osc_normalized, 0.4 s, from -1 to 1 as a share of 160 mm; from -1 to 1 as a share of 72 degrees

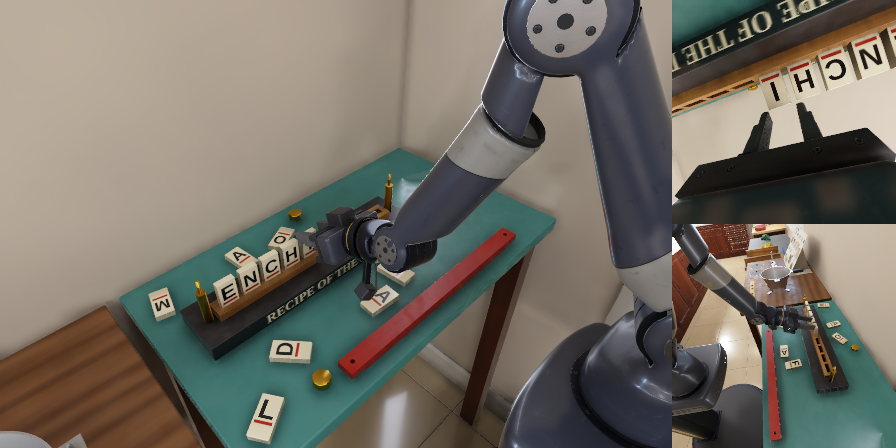R 575 128 116, 90 1 -43, 1 100 6, 38. Camera 83 506 626, 59 -52 -62, -68 -73 -3

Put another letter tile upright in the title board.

[-0.212, 0.276, 0.054, 0.245, 0.180, -0.018, 0.10]
